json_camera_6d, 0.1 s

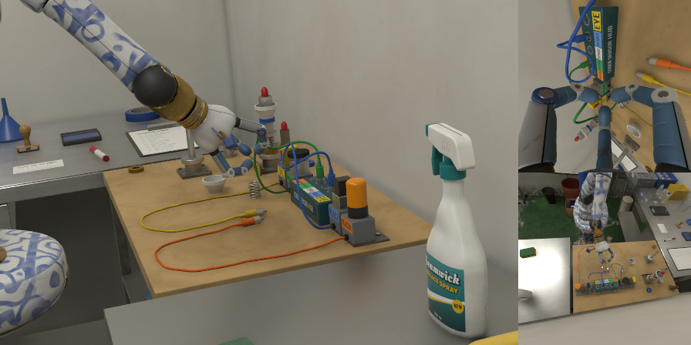R -10 -29 1576, 67 47 57, -74 50 45, 20, tips 0 -18 133, 16 9 133, -16 9 132. Base. Camera 535, -9 -96 -28
{"arm": {"position": [-0.010, -0.029, 1.576], "rotation": [0.069, 0.725, -0.685, -0.739, 0.498, 0.454], "gripper": 0.020, "thumb": [0.000, -0.018, 0.133], "index": [0.016, 0.009, 0.133], "middle": [-0.016, 0.009, 0.132]}, "base": [0.000, 0.000, 0.000]}

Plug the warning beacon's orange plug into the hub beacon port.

{"arm": {"position": [-0.028, -0.023, 1.566], "rotation": [0.240, 0.547, -0.802, -0.778, 0.602, 0.178], "gripper": 0.020, "thumb": [0.000, -0.018, 0.133], "index": [0.016, 0.009, 0.132], "middle": [-0.016, 0.009, 0.132]}, "base": [0.000, 0.000, 0.000]}
